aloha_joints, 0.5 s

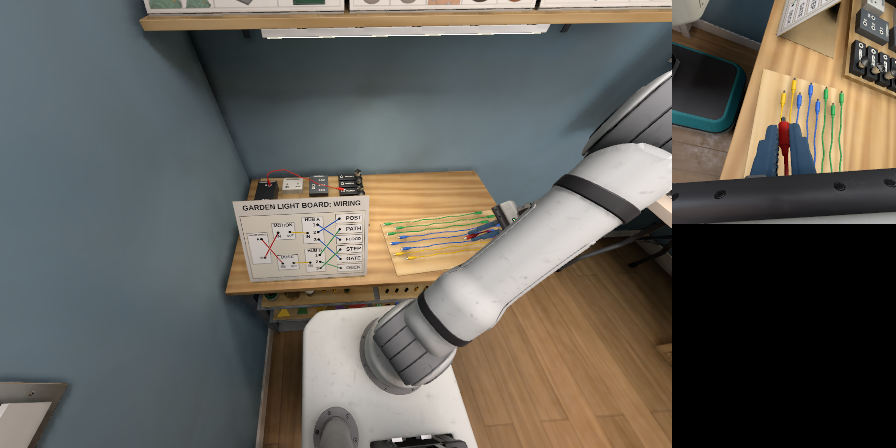R joints 60 30 110 26 73 -8, 337 -297 213, 13 62 -77, 90 25 36, 11. Torso joints 520. Base. Camera -3 145 772, 59 -4 -80, -7 -100 0
[1.055, 0.532, 1.915, 0.457, 1.281, -0.136, 0.10, 0.520, 0.000, 0.000, 0.000]

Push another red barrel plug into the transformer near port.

[1.210, 0.506, 1.569, 0.557, 1.500, -0.592, 0.00, 0.520, 0.000, 0.000, 0.000]
